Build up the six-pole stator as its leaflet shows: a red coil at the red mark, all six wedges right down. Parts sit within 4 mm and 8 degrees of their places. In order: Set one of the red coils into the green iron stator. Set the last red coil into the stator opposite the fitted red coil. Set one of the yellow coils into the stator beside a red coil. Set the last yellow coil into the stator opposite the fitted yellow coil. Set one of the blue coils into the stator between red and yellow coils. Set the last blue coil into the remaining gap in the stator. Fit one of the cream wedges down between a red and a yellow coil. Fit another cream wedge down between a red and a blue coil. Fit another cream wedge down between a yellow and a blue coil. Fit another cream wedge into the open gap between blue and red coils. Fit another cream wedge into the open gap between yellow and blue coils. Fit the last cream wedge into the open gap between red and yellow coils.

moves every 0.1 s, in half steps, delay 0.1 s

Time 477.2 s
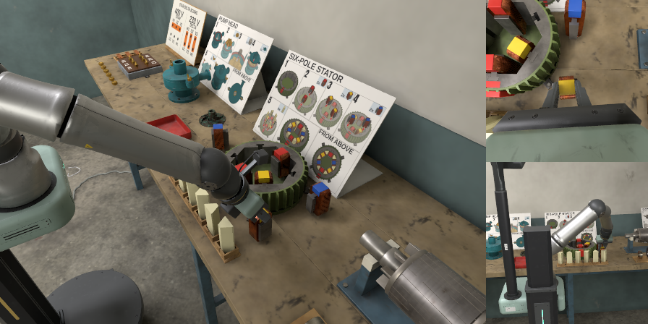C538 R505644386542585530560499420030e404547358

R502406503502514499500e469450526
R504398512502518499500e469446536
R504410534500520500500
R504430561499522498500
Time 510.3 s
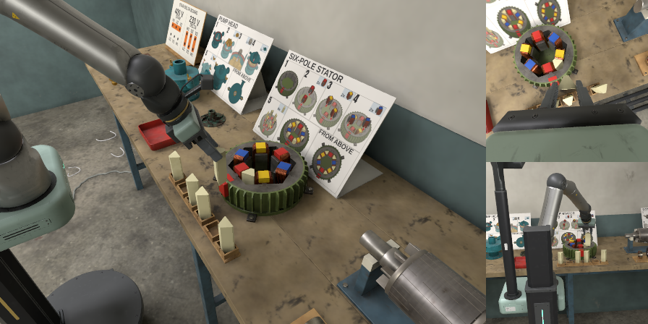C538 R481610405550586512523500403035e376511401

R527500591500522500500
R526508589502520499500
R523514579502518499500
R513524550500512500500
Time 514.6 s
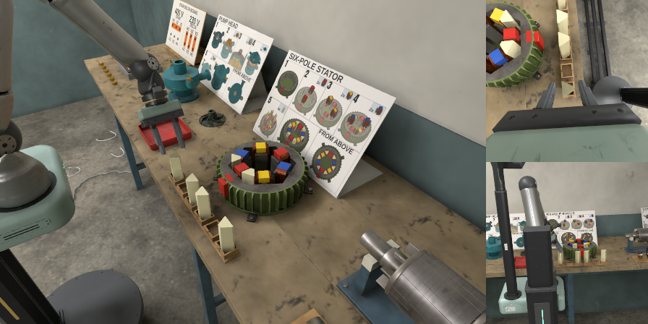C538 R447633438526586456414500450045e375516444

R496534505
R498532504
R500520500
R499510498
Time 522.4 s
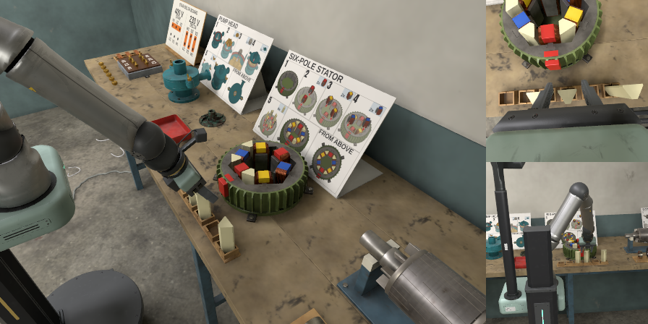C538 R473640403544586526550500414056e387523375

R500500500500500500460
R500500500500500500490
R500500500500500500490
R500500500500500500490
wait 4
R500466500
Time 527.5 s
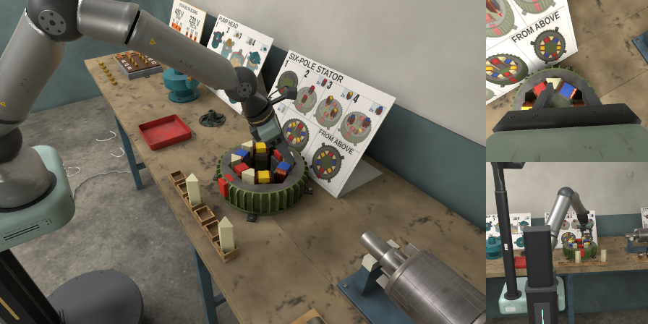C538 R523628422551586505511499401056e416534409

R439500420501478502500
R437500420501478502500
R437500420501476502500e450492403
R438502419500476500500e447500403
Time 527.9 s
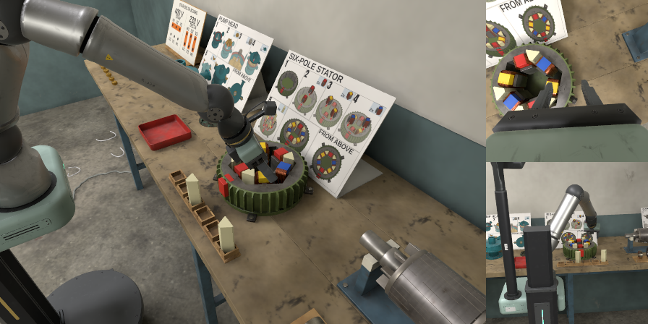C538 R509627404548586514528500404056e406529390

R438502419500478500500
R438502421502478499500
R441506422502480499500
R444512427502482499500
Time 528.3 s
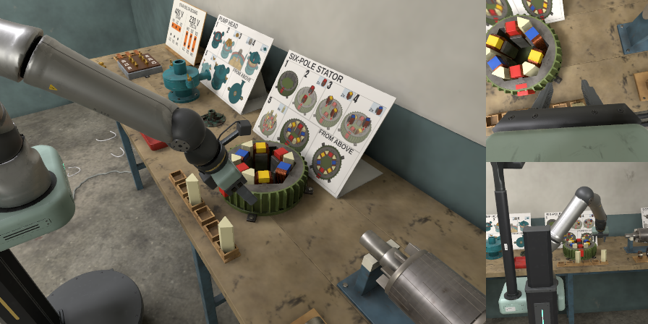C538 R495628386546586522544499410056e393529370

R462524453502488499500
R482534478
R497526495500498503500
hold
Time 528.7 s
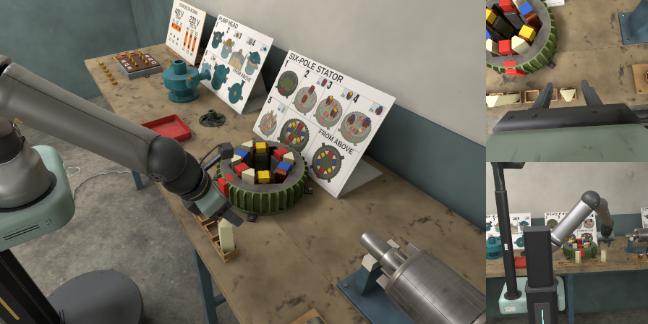C538 R488633377545586526550500414056e386533359

R500500500500500500500
hold
R500502500
R501520502
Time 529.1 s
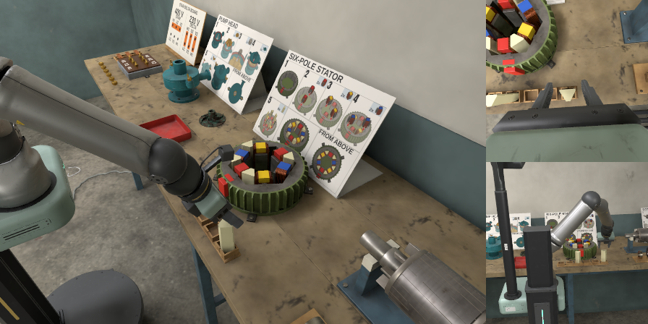C538 R488633377544586526551500414056e387534358

R501536502
R501532502
R500520500
R500510500
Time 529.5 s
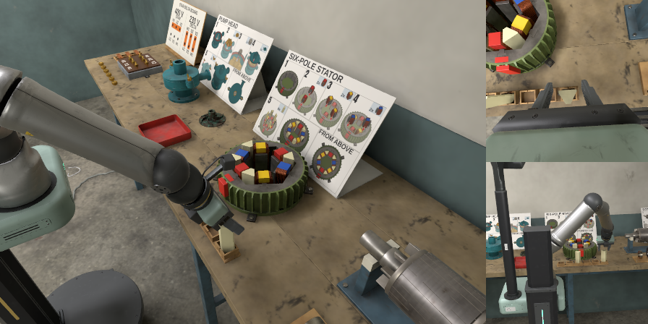C538 R489639377544586526551500414056e389536357

R500506500
hold
hold
R500500500500500500460
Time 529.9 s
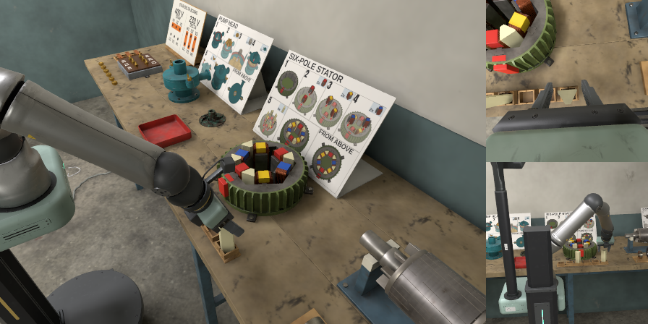C538 R489641377544586526551500414056e390537357

R500500500500500500460
R500500500500500500462
hold
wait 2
R500462500
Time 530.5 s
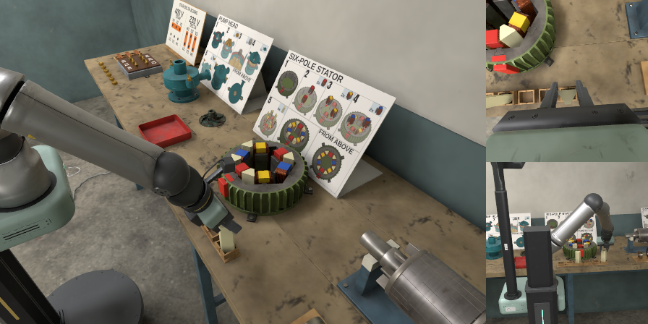C538 R489641377544586526551500414035e390537357

R502428503500504500500
R519426521500528500500
R542444539500552500500
R549460549498560501500e535452620
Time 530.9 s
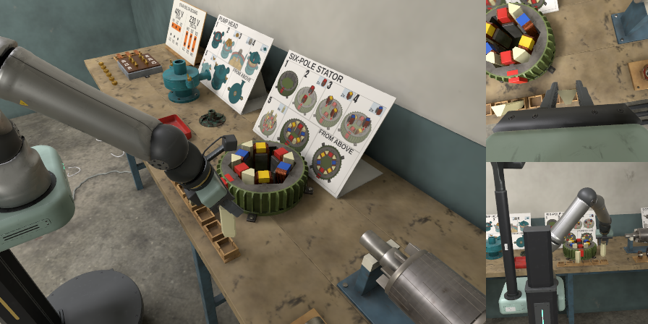C538 R492628380548586520537500407035e387530364

R545470547498560501500e536468614
R544476542499560498500e536480611
R541478542499560498500e535490602
R540478543499562498500e537502591
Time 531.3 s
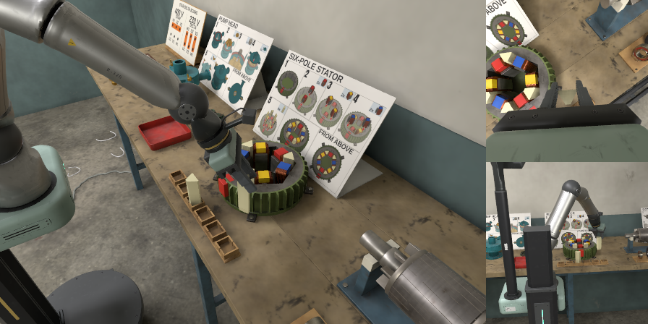C538 R500622389551586499498500400035e395522390

R541478545499566498500
R542478546497568500500
R543476548498566501500
R545480551500566500500
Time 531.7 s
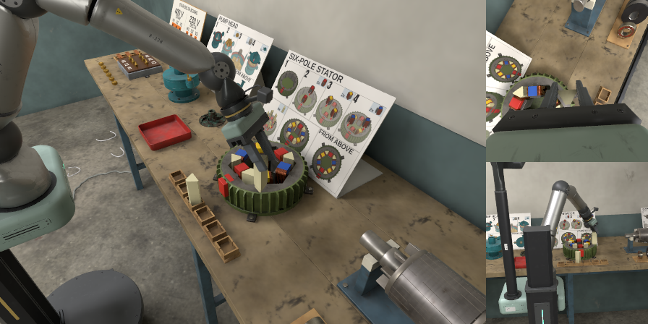C538 R511616401543586472445500416035e404524410

R546484556499564498500
R536500548497550500500
R521522530500530500500
R510524510500514500500
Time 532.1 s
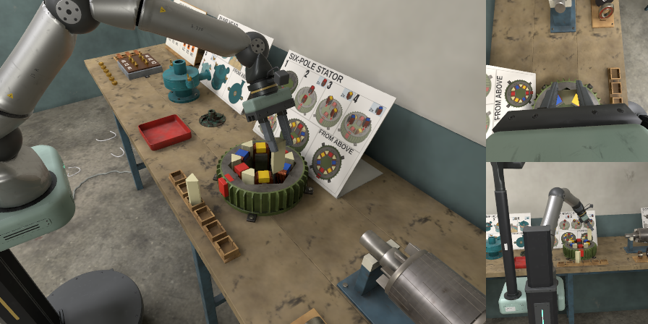C538 R519615412527586456416500446035e417536424

R502512503
hold
hold
hold
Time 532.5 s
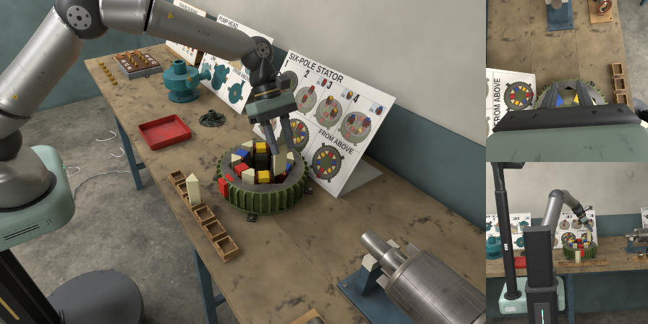C538 R520617412526586455414500450035e420539426

hold
R500510500
R500522500500498500500
R500532500e507506495
R500538500e509510496
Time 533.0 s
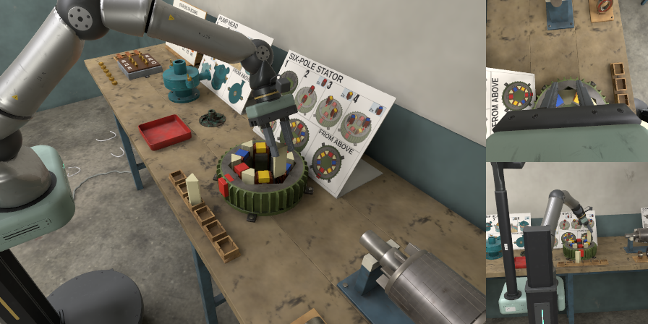C538 R520620412526586456414500449035e420540426

R500550500
R498560501
R500560500
R500550500
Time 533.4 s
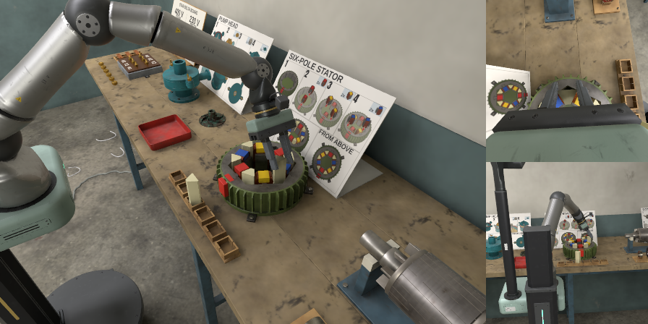C538 R520631412526586456414500449035e423543426

R500534500
R500520500500500500510
hold
hold
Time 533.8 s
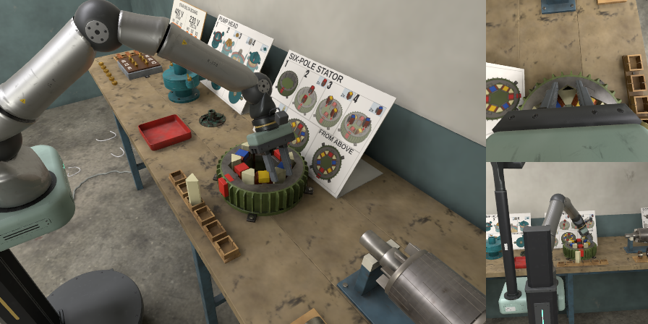C538 R520639412526586455414500449044e425546427

hold
hold
hold
R496466501
R486436500
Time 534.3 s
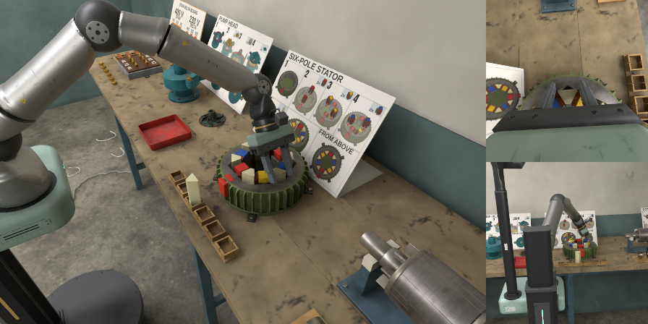C538 R520639412526586455414499449045e426546427

R451442500
R420466500
R402482500e431434495
R400494499500502500500e432442494
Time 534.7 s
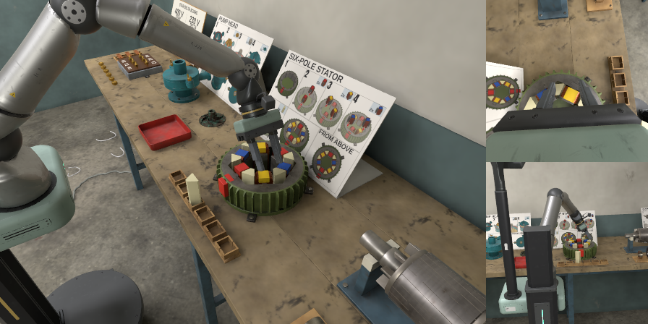C538 R510628412526586456414500449045e415535427

R398500498
R398500501
R396500502
R398502501
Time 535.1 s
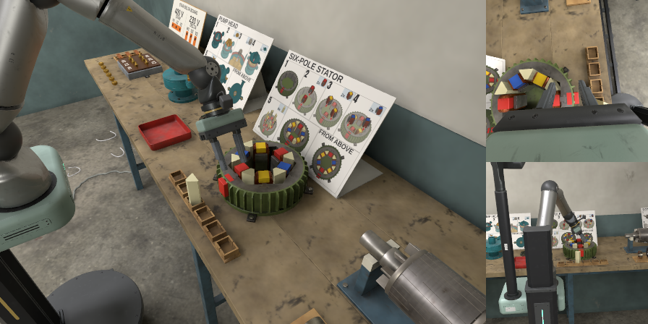C538 R490627412527585455414500449045e400523426

R402506500501502502500
R410512500
R440524501
R473534499
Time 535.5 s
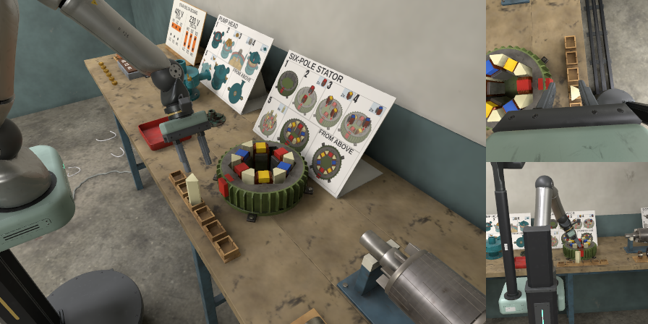C538 R465629412526586456414500449045e386515425

R493524500
hold
R500500500
hold
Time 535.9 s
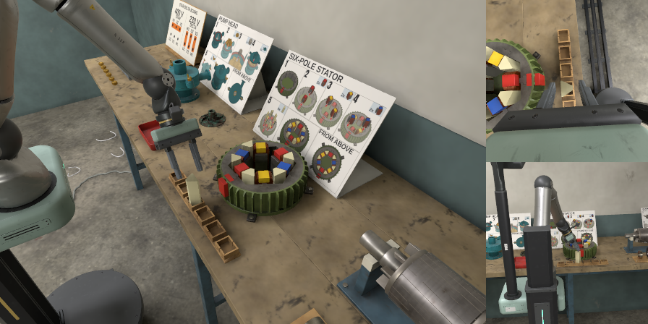C538 R461633412526586456414500450045e387516427

hold
hold
R501520502
R500536503
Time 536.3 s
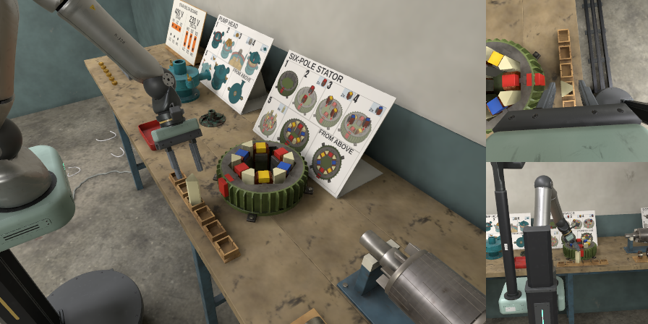C538 R461634412526586456414500450045e387516427

R500532503
R498520501
R500510500
R500506500
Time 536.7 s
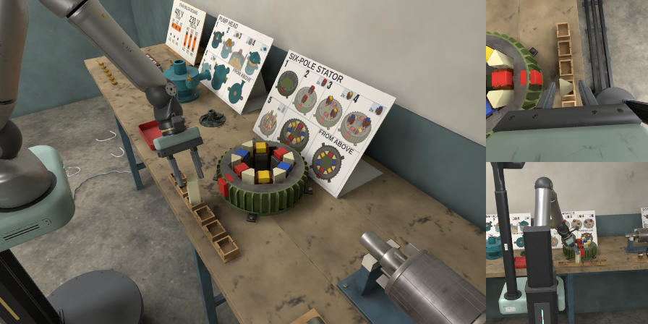C538 R461640412526586456414500450045e391518429

hold
hold
R500500500499500498460
R500500500499500498460
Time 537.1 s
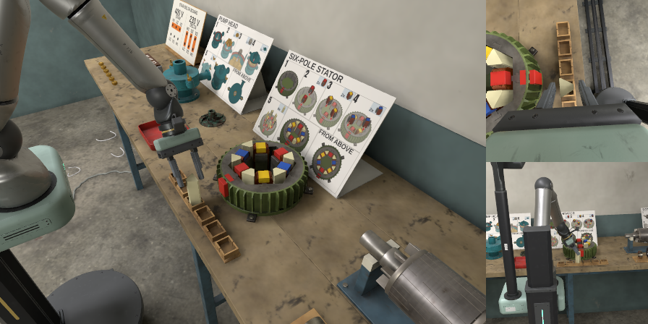C538 R461641412526586456414500450045e392519430

R500500500500500500461
hold
hold
hold
R500466500500498500500
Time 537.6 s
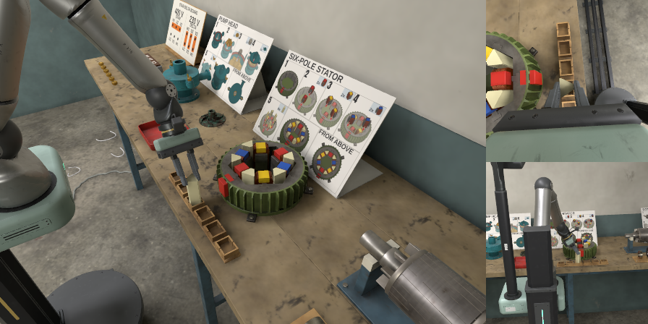C538 R461641412526586455414500450025e392519430

R500430500500496500500
R501408502500492500500
R510406508500486500500
R530412518500482500500
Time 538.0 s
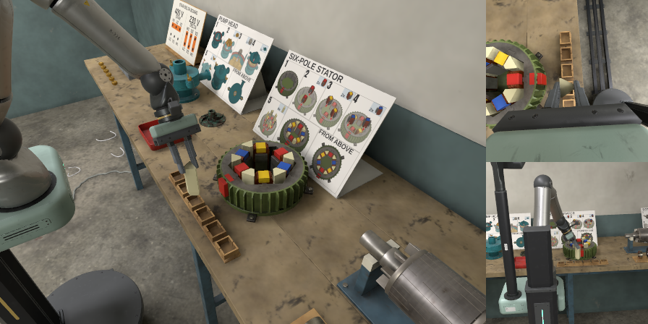C538 R461630412527586456415500448025e382514425

R549428529500482500500
R571456543500482500500
R583480549500480500500
R588494553500480500500e559522515
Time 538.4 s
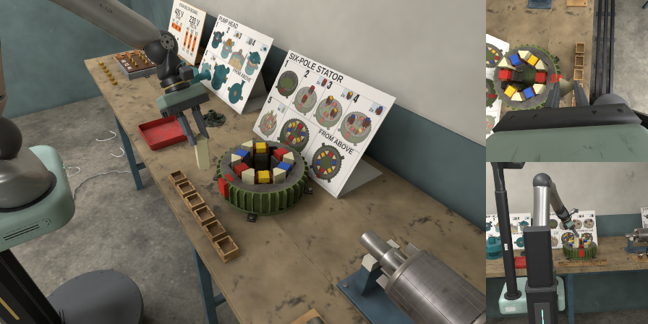C538 R469613418533586460422500437025e379512423

R588498553499480498500e562526513
R590500552499480498500
R588500553502478499500
R588500553502480499500
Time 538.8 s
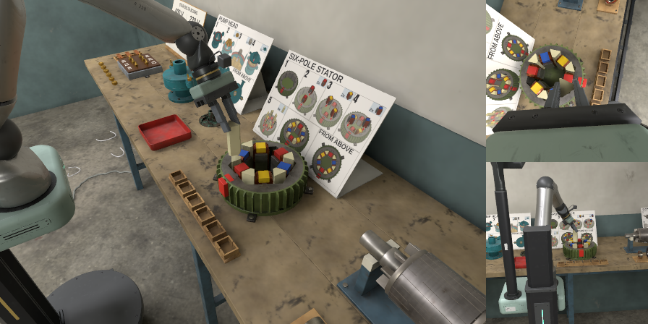C538 R491611431538586466435499424025e393518427

R587502554500482497500
R585508553499482498500
R576512547499484498500
R551524531500490497500
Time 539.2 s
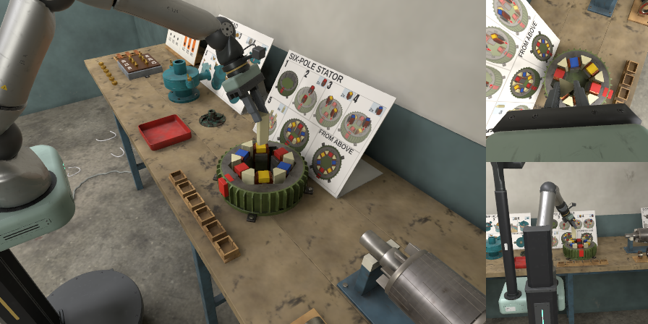C538 R508612442543586471445500417025e406528431

R522532514502494499500
R505522504
hold
hold
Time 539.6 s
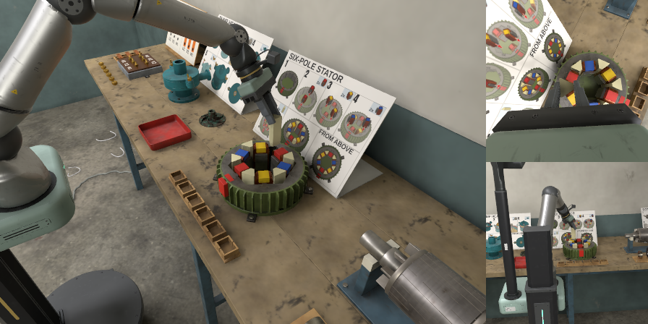C538 R518617447545586475451500413025e413533433

hold
R500510500
R500520500499500498500
R500532500
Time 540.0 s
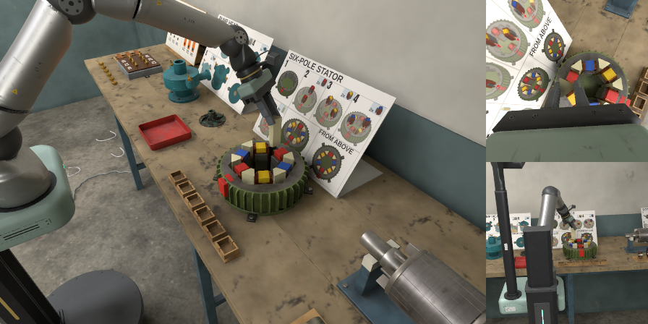C538 R517618447545586475451500413025e413534433

R498540501
R500550500
R500558500
R500558500
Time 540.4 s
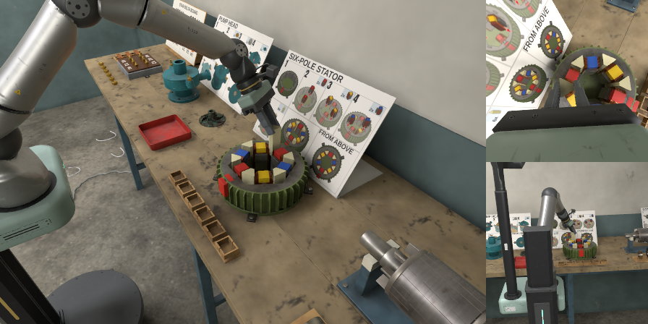C538 R517626447545585475451500413025e415536435

R498552501e518520505
R499536498
R500520500500500500510
hold
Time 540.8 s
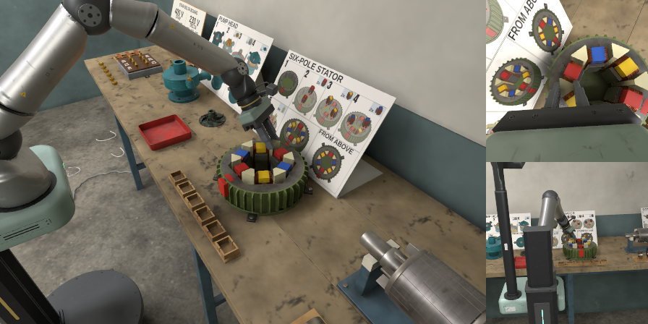C538 R518638447546585474451500413025e418541437

hold
R500502500
hold
hold
R494468499503500500500
